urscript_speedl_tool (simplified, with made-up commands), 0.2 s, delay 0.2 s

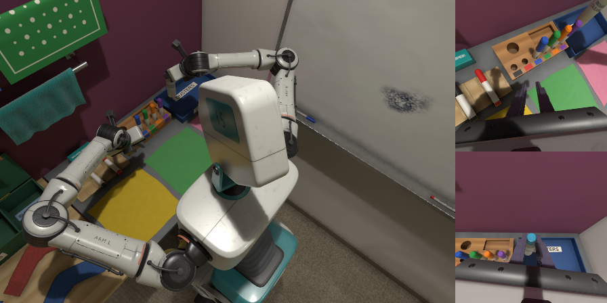R -164 844 883, -48 71 51, 73 0 68, 23. L -266 957 599, 8 90 43, 86 -28 43, 26. Base. Camera 1799, 7 85 53, 100 -8 0

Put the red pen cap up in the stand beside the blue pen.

right: speedl(in_tool([0.000, 0.000, 0.000, 0.00, 0.00, 0.00]), a=5)
right: rq_move(255)
left: speedl(in_tool([0.037, -0.155, -0.062, 0.56, 0.04, -0.51]), a=5)
left: rq_move(204)
set_base([0.000, 0.000, 0.00])
